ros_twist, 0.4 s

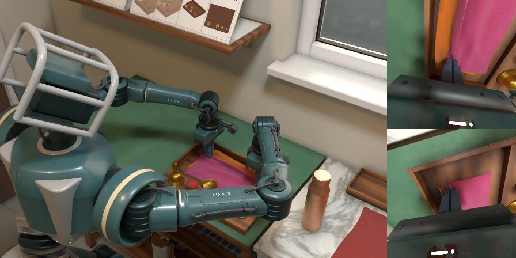R 526 -265 32, 0 0 -100, -100 -1 0, 2. L 522 -63 35, 0 -1 -100, -100 -1 0, 2. Base. Camera -368 -743 983, 61 51 -60, 63 -77 -2

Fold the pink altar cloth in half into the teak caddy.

right_twist: {linear: {x: 0.008, y: 0.001, z: 0.000}, angular: {x: 0.00, y: 0.00, z: 0.00}}
right_gripper: {position: 0.016}
left_twist: {linear: {x: 0.009, y: 0.000, z: 0.000}, angular: {x: -0.01, y: 0.00, z: 0.00}}
left_gripper: {position: 0.016}
cmd_vel: {linear: {x: 0.000, y: 0.000}, angular: {z: 0.000}}
